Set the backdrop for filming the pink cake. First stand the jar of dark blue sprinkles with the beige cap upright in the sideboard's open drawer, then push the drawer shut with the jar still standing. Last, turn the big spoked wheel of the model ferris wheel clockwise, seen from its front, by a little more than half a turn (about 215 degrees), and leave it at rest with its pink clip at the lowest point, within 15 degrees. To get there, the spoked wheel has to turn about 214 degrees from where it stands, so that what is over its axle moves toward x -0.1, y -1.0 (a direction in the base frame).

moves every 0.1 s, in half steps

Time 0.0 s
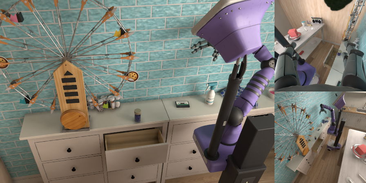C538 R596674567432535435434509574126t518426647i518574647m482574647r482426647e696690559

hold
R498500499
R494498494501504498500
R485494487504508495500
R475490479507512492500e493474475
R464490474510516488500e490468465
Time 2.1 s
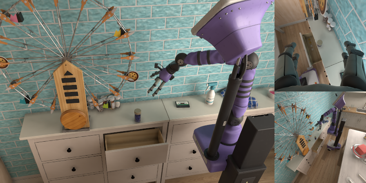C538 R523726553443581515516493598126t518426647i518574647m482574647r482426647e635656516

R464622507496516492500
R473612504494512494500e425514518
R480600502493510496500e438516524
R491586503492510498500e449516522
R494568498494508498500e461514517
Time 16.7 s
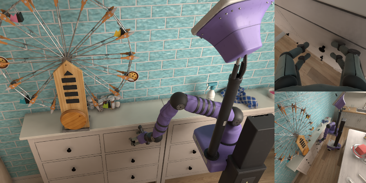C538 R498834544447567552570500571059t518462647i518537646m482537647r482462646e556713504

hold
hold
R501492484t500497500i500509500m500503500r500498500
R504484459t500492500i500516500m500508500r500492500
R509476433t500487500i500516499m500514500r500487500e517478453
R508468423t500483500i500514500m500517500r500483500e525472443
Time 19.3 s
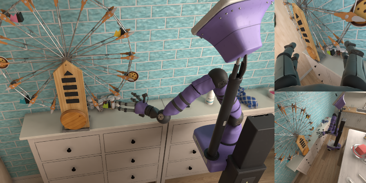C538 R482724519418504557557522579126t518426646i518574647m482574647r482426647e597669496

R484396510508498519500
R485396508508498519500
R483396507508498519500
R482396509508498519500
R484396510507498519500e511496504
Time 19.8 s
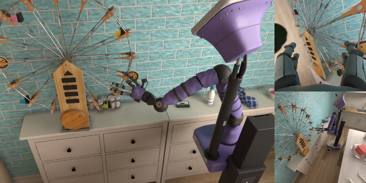C538 R478694522418485556551526582126t518426646i518574647m482574647r482426647e602666500

R484396510507498519500
R483396507508496519500
R484398510508496519500
R487404508507498519500
R487414507507498517500
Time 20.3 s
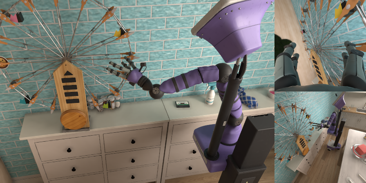C538 R473665524421467552544529585126t518426646i518574647m482574647r482426647e603665501

R488438505507498513500
R495464503
R498482499501500503500
R500494500
hold
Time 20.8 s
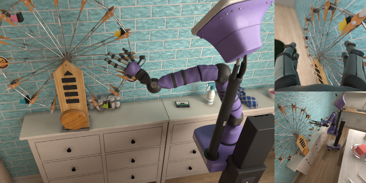C538 R472655525423461551542529586126t518426646i518574647m482574647r482426647e602666502

hold
R497500522
R494502546
R491504562
R492506565e492502512
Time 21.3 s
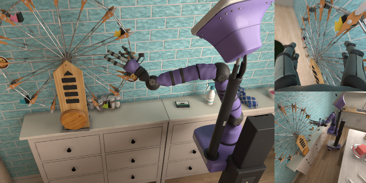C538 R471656534423461551542529586126t518426646i518574647m482574647r482426647e601666504

R495516555501500498500e495502509
R500532540501500496500e498500508
R503550522502500494500
R505566506501500492500
R502586501500500487500
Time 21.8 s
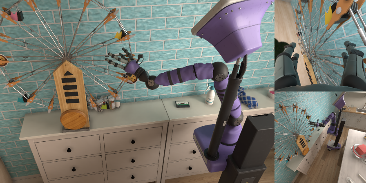C538 R470667543421464550543526586126t518426646i518574647m482573647r482426647e599666506

R498598499502500486500
R490606499501500484500
R480606496502500482500
R474604496502500482500e458528487
R468602496502500482500e452534485
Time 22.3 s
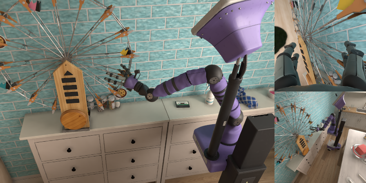C538 R467696542417476550547518587126t518426646i518574647m482573647r482426647e592671505

R460600494504500482500e447538487
R455596496503500484500
R447594494501500484500
R440590491501500484500
R433584491500500485500
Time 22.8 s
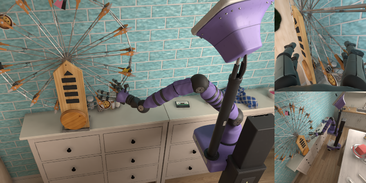C538 R453723541414488549549508587126t518426646i518574647m482573647r482426647e576684502

R429578492502500486500
R429570492502500488500
R430560488501500490500e450574492
R440546479500498494500e460566487
R454532466499498496500
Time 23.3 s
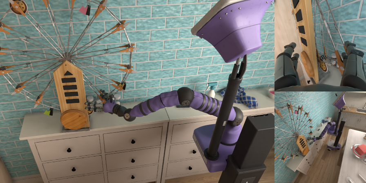C538 R434742538413497550549502587126t518426646i518574647m482573647r482426647e561704501

R477516448
R495508436501500498500
R503502444
R501500463
R499500483
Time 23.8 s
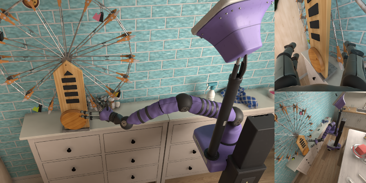C538 R431745525413498550550501587126t518426646i518574647m482574647r482426647e560709495

hold
hold
hold
hold
R513480500499500502500
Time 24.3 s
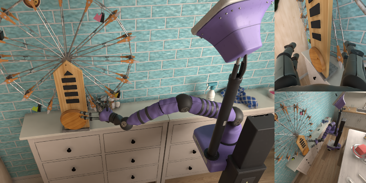C538 R431745524413498549549501587126t518426646i518574647m482574647r482426647e560709495

R525458500500500506500
R539436502499500510500
R547422502498500512500
R551412504498500514500
R554410502498500514500e551438497
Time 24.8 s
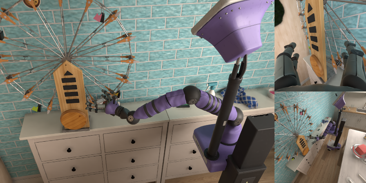C538 R441727524413490549549507587126t518426646i518574647m482574647r482426647e569693495

R552408502498500514500
R552406502500502515500
R547404502500502515500
R541406503498500514500
R537402503498500514500
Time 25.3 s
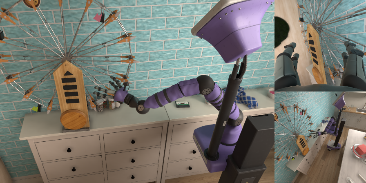C538 R455701524416479549547515587126t518426646i518574647m482574647r482426647e583679497

R532398504500500515500
R524398503499500516500e534474505
R518398504497500516500e529480503
R514396502498500514500e522484505
R509394505500502515500
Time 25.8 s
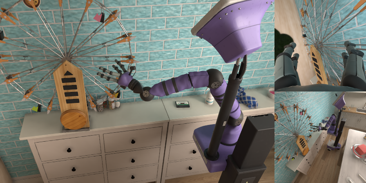C538 R461672526419469550545523587126t518426646i518574647m482574647r482426647e593671499

R503396505500500515500
R499396504498500514500
R501394504498500514500
R501396504500500515500
R499406516500500513500
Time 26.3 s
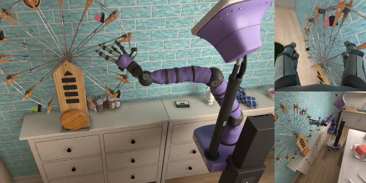C538 R462642527425459551542530586126t518426646i518574647m482574647r482426647e592671500

R497422530499500510500
R496454551
R495488561
R504512554
R514530536e520486504
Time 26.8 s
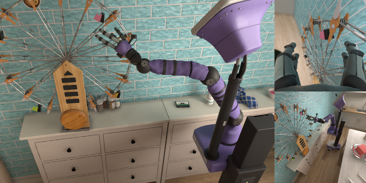C538 R461633540426456551540532586126t518426646i518574647m482574647r482426647e590672506

R522546517501498496500
R525562506502500494500
R530580505501500492500m500501499
R529594503501500490500
R522600503501500490500
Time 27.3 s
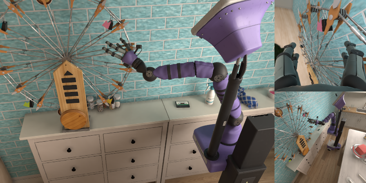C538 R468652542423460550541529586126t518426646i518574647m482573647r482426647e599667506

R514602502500500487500
R508604502500502485500
R502602501500502485500e487508489
R492604498501500484500
R486604498504500482500
